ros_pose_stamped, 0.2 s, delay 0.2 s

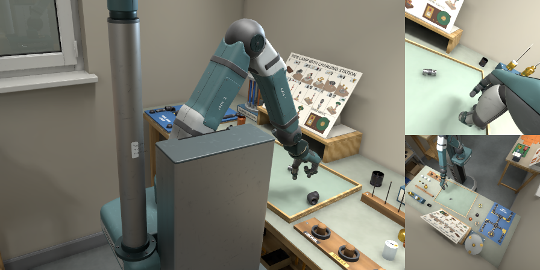R 117 -499 87, 23 -6 -97, -24 -97 0, 24, tips 15 20 125, 15 74 125, 6 44 74. Base. Camera -683 381 743, 78 -46 -41, -50 -87 3
pose: {position: {x: 0.1168, y: -0.4989, z: 0.0873}, orientation: {x: 0.986, y: -0.119, z: 0.117, w: 0.014}}
gripper: {position: 0.0243}
thumb: {thumb_x: 0.0150, thumb_y: 0.0198, thumb_z: 0.1246}
index: {index_x: 0.0153, index_y: 0.0741, index_z: 0.1254}
middle: {middle_x: 0.0064, middle_y: 0.0439, middle_z: 0.0740}
base: {forward: 0.0000, left: 0.0000, turn_left: 0.000}

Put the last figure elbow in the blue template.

pose: {position: {x: 0.1169, y: -0.4990, z: 0.0873}, orientation: {x: 0.986, y: -0.119, z: 0.117, w: 0.014}}
gripper: {position: 0.0240}
thumb: {thumb_x: 0.0148, thumb_y: 0.0195, thumb_z: 0.1248}
index: {index_x: 0.0152, index_y: 0.0748, index_z: 0.1248}
middle: {middle_x: 0.0064, middle_y: 0.0437, middle_z: 0.0737}
base: {forward: -0.0347, left: 0.0000, turn_left: -0.002}
